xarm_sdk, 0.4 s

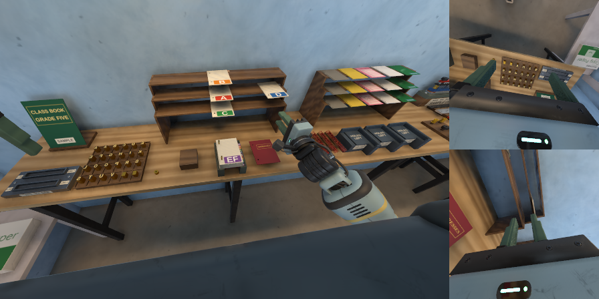R 557 -271 1039, 100 8 -1, 1 0 100, 28. L 384 368 1171, 0 0 -100, 0 100 0, 110. Base. Head -8 49. Camera 158 -11 1372, 65 -9 -76, -14 -99 0
right.set_servo_cartesian([557.3, -270.8, 1039.4, 90.8, 0.1, 94.5])
right.set_gripper_position(213)
left.set_servo_cartesian([383.6, 368.3, 1171.2, 179.9, 0.0, -179.8])
left.set_gripper_position(850)
base.move(0.0, 0.0, 0.0)
head.move(-8.1, 49.1)

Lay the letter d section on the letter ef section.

right.set_servo_cartesian([629.0, -311.8, 1063.9, 90.8, 0.1, 94.4])
left.set_servo_cartesian([383.4, 368.4, 1171.6, 179.9, 0.1, -179.9])
base.move(-0.1, -0.1, 0.0)
